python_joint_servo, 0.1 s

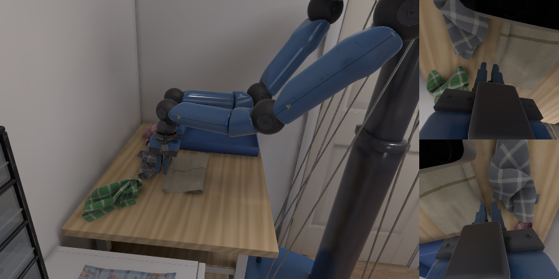R joints -9 26 69 -1 -89 -75, 602 -133 46, 9 -1 -100, 99 -10 9, 14. L joints -23 35 54 -2 -84 -72, 609 0 48, 9 0 -100, -99 9 -9, 14. Torso joints 780. Base. Camera 480 828 583, -3 -90 -44, -100 0 6
right.servo_j([-0.166, 0.447, 1.198, -0.021, -1.558, -1.309])
right.gripper.move(0.014)
left.servo_j([-0.401, 0.604, 0.939, -0.033, -1.463, -1.254])
left.gripper.move(0.014)
torso.move(0.780)
base.move(0.000, 0.000, 0.000)

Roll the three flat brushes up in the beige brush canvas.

right.servo_j([-0.170, 0.415, 1.276, -0.015, -1.621, -1.305])
right.gripper.move(0.037)
left.servo_j([-0.403, 0.566, 1.033, -0.022, -1.535, -1.254])
left.gripper.move(0.037)
